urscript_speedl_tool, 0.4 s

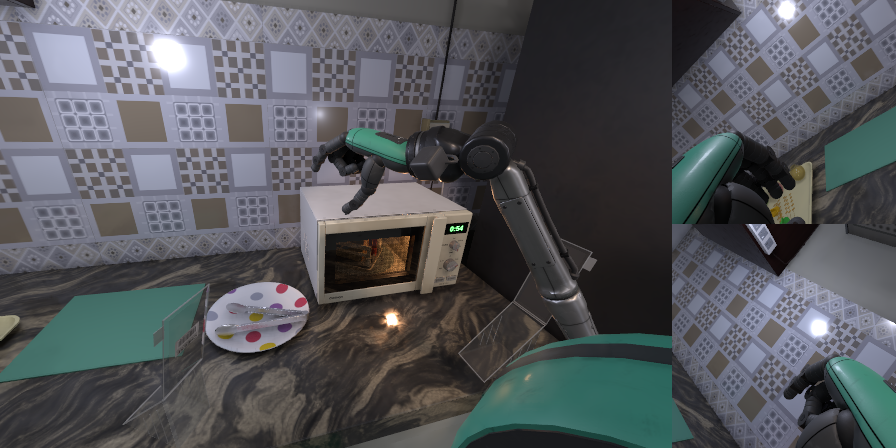R -1 123 434, -53 76 38, -60 -65 46, 47, tips 15 4 124, 15 89 125, 6 44 74, -10 40 66, -22 39 59. L -443 241 80, -20 87 46, 37 50 -78, 26, tips 15 -27 124, 21 -67 126, 4 -67 125, -12 -68 122, -28 -70 109. Base. Head -40 21. Camera 525, 1 40 92, 100 -3 0

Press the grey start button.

speedl(in_tool([0.015, 0.005, 0.006, 0.02, 0.00, -0.05]), a=5) # right
rq_move(130) # right
set_thumb([0.000, 0.000, 0.000]) # right
set_index([0.000, 0.000, 0.000]) # right
set_middle([0.000, 0.000, 0.000]) # right
set_ring([0.000, 0.000, 0.000]) # right
set_little([0.000, 0.000, 0.000]) # right
speedl(in_tool([0.000, 0.000, 0.000, 0.00, 0.00, 0.00]), a=5) # left
rq_move(187) # left
set_thumb([0.000, 0.000, 0.000]) # left
set_index([0.000, 0.000, 0.000]) # left
set_middle([0.000, 0.000, 0.000]) # left
set_ring([0.000, 0.000, 0.000]) # left
set_little([0.000, 0.000, 0.000]) # left
set_base([0.000, 0.000, 0.000])
set_head([0.00, 0.00])
